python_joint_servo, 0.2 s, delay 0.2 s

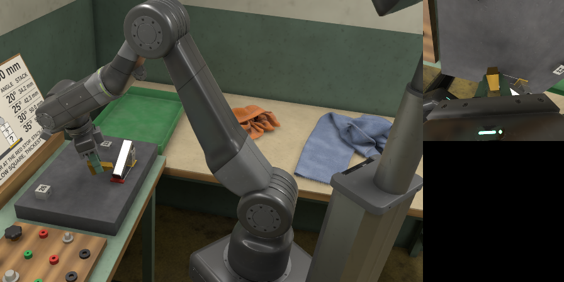R joints -35 45 80 -10 69 -30, 517 201 66, -10 -27 -96, 94 -33 0, 22. Torso joints 498. Base. Camera -383 552 745, 65 -55 -52, -60 -80 8
arm.servo_j([-0.617, 0.780, 1.401, -0.178, 1.206, -0.529])
arm.gripper.move(0.022)
torso.move(0.498)
base.move(0.000, 0.000, 0.000)

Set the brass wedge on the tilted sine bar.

arm.servo_j([-0.659, 0.733, 1.538, -0.380, 1.103, -0.830])
arm.gripper.move(0.000)
